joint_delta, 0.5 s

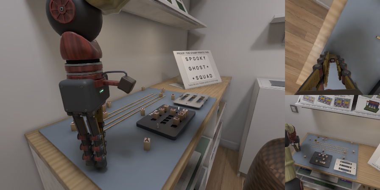R joints -59 12 26 87 0 54 6, 335 501 43, 0 0 -100, 79 -61 1, 17. Torso joints 91. Camera 68 533 261, 83 -47 -31, -50 -86 -3

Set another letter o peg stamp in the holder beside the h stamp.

R523455489524501532413494
